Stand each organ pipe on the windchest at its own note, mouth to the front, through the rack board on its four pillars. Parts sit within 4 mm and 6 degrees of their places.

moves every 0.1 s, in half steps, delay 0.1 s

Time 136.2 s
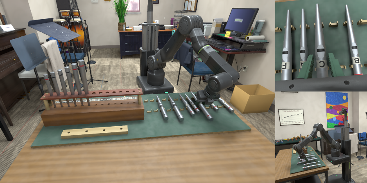C529 R592629444495586551599500511027e575525487

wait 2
R500496502
R500482502
R496466500
R486452498494504499500
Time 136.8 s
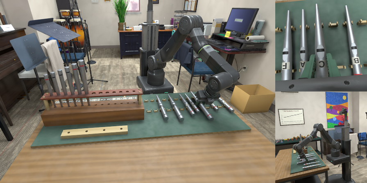C529 R592628444495586551599500511023e574524488

R471446496488508499500
R451442492480512498500
R434442488474514499500
R422438486470518500500
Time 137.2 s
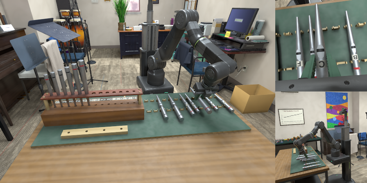C529 R586617442498590544600500505023e568516494

R419436484468518500500
R417434484468518502500
R417434484468520504500
R417434484467520506500
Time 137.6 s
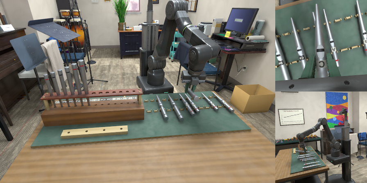C529 R569604439502598522600499492023e556505508

R415432484467518506500
R415432484469518508500
R415432484469520508500
R415432484467520510500
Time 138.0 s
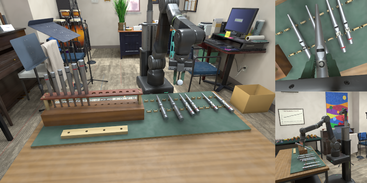C529 R551590435500600498598500478023e547498522

R414432487467520510500
R414432487469520512500
R413432485469520514500
R409440485469518514500
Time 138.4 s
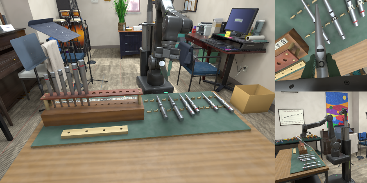C529 R533576431491597476593500464023e542495535

R405450486472518516500
R402462486472520516500
R398472487470520518500
R392484489472520520500
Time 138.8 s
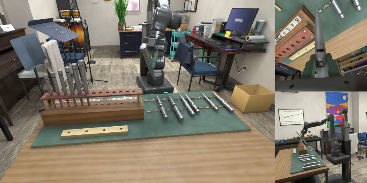C529 R513565428477588458587500451023e539494542

R390492490472520520500
R388496490472520520500
R388496492474520521500
R388496492475520523500
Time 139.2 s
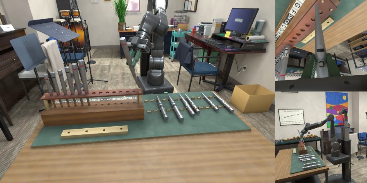C529 R489562426459574446579499439023e537493542

R388494490475520523500
R392496491477520523500
R396498493479518523500
R408502493484512518500
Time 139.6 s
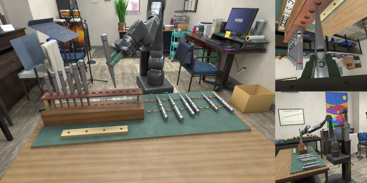C529 R465561424440556442569500428023e533495535

R423508493491506511500
R441508495495504505500
R457508497
R478504501
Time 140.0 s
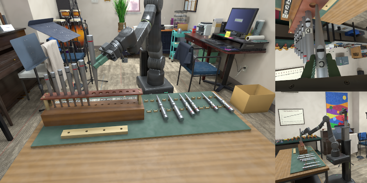C529 R448563422432545442564500424023e526497529

hold
hold
hold
hold
hold
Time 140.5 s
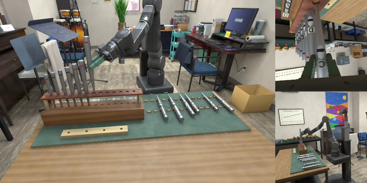C529 R445563422432545443564500423023e524497527

R506498501
hold
hold
hold
R496508502
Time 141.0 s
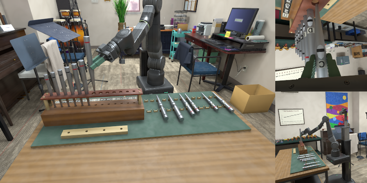C529 R446563422432545443564500423023e524497528

R492520501
R494534501
R498546500
R502550502
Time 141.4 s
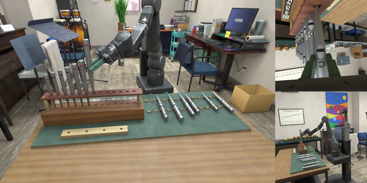C529 R444568422432545443564500423023e522498526

R502548502
R502544502
R500538502
R502528502
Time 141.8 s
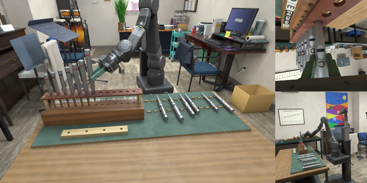C529 R444578422432545443564500423023e518500522

R502522502
R502516504
R502514504
R502508502
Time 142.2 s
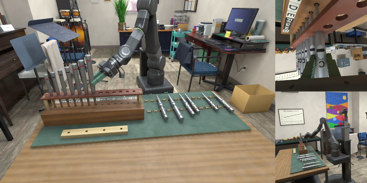C529 R444584422432545443564500423023e516501520

hold
hold
R502500502500500500510
hold
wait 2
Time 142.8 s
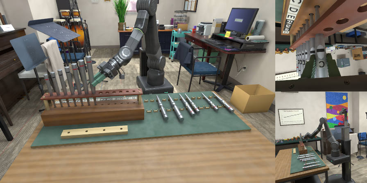C529 R444585422432545443564500423023e515501520

hold
hold
R509496507
R520494518
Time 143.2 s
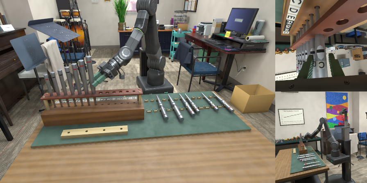C529 R444585422432545443564500423033e515501520

R536490530
R549486538502498500500
R557490533505494495500
R559500521512490486500
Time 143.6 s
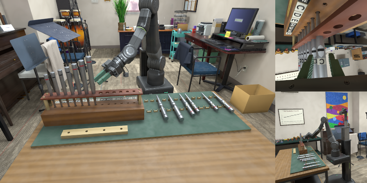C529 R451584427432546442565500424033e520499525

R558506509516488482517
R555506505516488484500
R549506504516488486500
R547506504516488486500
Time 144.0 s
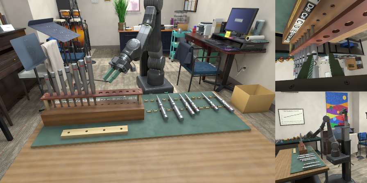C529 R463584430442558442571500429033e527496530

R549508506516488484500
R553510507518488484500
R557510507520486483500
R567512506526484481500
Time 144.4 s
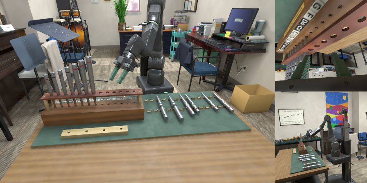C529 R473586431455570445577500436050e532495533

R573512507528482480500
R576510509530482480500
R576508511530482480500
R576508511530480480500
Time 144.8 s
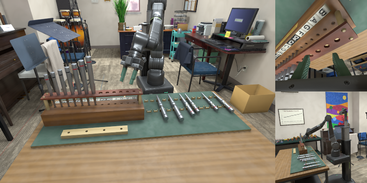C529 R488588432471585456584500446050e535495534

R572508511532480482500
R570508511532482484500
R570508511533482486500
R570508513533482488500
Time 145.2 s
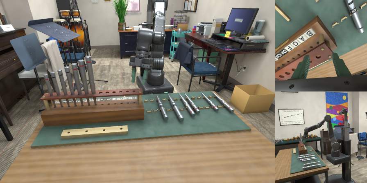C529 R504590434488596473591499459050e536496530

R568512514533482488500
R566514512533482490500
R564518510533482492500
R562524508533482492500
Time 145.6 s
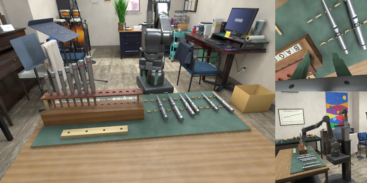C529 R519592437499600495596500472050e538498523

R560528509533482492500
R560528509533482494500
R559528507534482496485
R559530507534482496500
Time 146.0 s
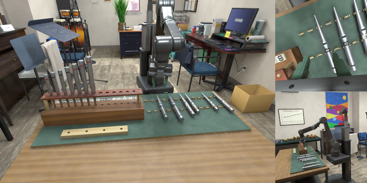C529 R532598438503598520599500485050e541502510

R557530507534480496500
R558528509534480498500
R555526507534482500500
R549524506530484500500
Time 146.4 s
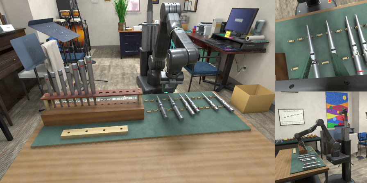C529 R544604439500590544600500500035e548510497

R539520505524488501500
R529514504516492502500
R517508504510494501500
hold
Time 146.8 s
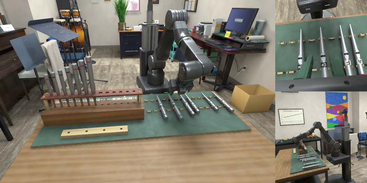C529 R553609440494580560600500509035e554518487

hold
hold
hold
hold
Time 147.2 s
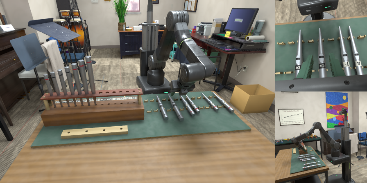C529 R554609440494579561599500511035e555519486

R498500500
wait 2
R498498502
hold
R500500502
R500514502
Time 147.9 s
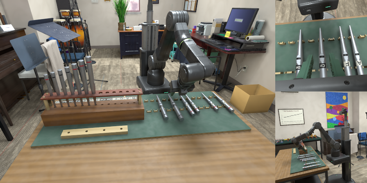C529 R554609440494579561599500511035e555519486

R500530502
R500550502
R500562502
R500560502
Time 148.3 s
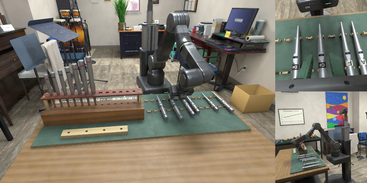C529 R554617440494579561599500511035e556521484

R498550502
R498540502
R500532502
R500518500
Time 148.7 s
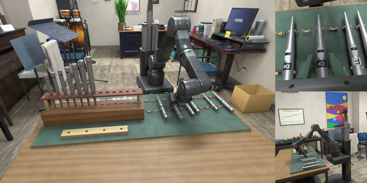C529 R554628440494579561599500511035e557526479

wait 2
R500498502500500500477
hold
R500498502
hold
